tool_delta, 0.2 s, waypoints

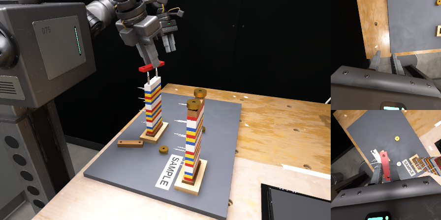R -39 159 571, 28 92 29, 73 -1 -68, 19. L 23 217 992, 24 95 -18, -62 0 -79, 29. Base. Camera 436, 0 48 88, 100 1 0

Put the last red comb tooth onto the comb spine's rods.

R494465490514497471491 L500500500 B500500500
